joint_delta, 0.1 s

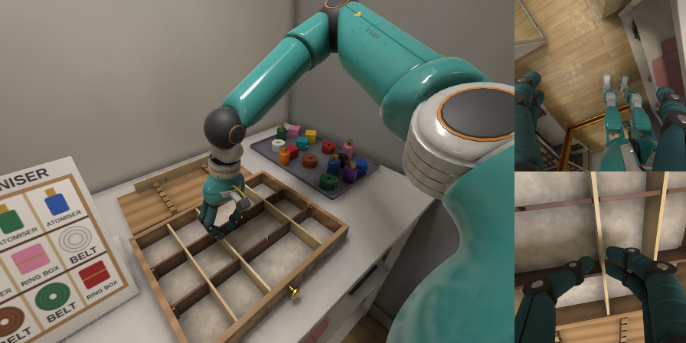R joints 72 112 -88 129 92 -55 6, 300 -414 919, 11 6 -99, 88 46 13, 13, tips 0 -16 145, 12 14 146, -12 14 146. L joints 100 64 -78 98 -75 90 -35, 465 201 1059, 1 0 -100, 0 -100 0, 126, tips 0 75 145, 12 -74 147, -12 -74 147. Torso joints 488. Base. Camera 278 -55 1323, -12 -80 -58, -99 17 -2

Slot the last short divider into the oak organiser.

R495528503457537503506501t500500500i500500500m500500500 B500500500
